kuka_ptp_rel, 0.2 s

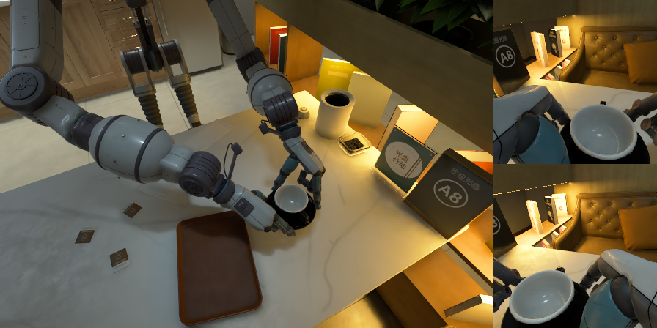R joints 80 17 -83 64 63 -27 54, 862 138 60, -9 58 -81, 99 14 0, 73, tips 20 -7 154, 20 118 155, 9 55 79. L joints 40 19 -16 92 7 -64 64, 829 220 63, 28 -36 -89, -81 -59 -1, 77, tips 19 8 153, 20 -123 155, 9 -56 79. Torso joints 509. Camera 1170 -66 691, -62 24 -75, 41 91 -4

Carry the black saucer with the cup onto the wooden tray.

R: PTP_REL {A1 -0.64, A2 3.63, A3 0.42, A4 2.35, A5 -1.10, A6 0.56, A7 1.49}
R: GRIP(58.1)
L: PTP_REL {A1 1.16, A2 -2.27, A3 -1.82, A4 -1.33, A5 -0.86, A6 0.14, A7 -0.06}
L: GRIP(62.2)
SET_torso({t1 0.8})
